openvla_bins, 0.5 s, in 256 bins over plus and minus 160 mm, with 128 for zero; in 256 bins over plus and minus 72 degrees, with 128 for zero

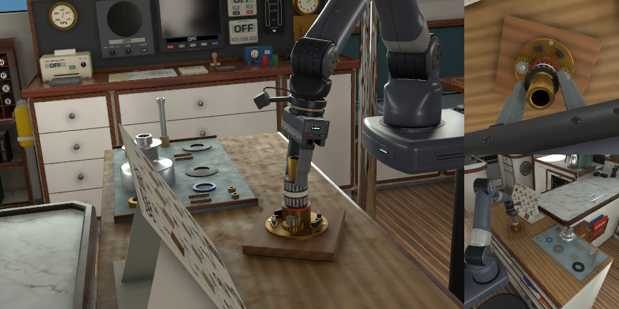R 123 39 1115, -12 96 26, -25 -29 93, 45. Base. Camera 1368, -6 -95 -30

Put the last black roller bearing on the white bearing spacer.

128 129 128 128 128 128 129 128 128 128
